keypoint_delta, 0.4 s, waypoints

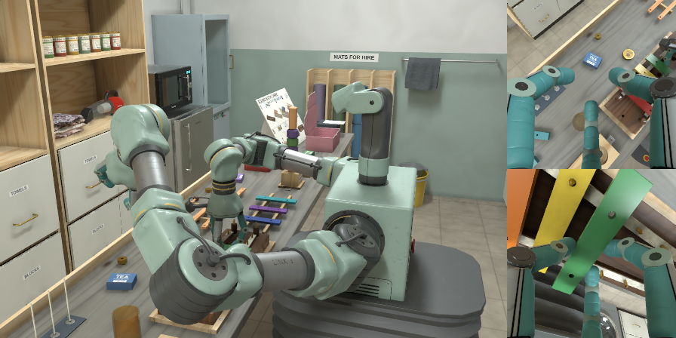R -76 578 1169, 0 100 0, 31 0 95, 33, tips 0 -28 147, 20 12 145, -19 12 146. L -262 338 949, -32 67 67, 63 -37 68, 43, tips 0 30 147, 26 -15 146, -25 -15 147. Base. Camera 665, 0 30 95, 100 1 0

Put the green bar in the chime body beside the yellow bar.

R501506502504499512494500483t500509497i500495499m501493499 L500500499503499504497502498t500500500i500499500m500500500 B500500500
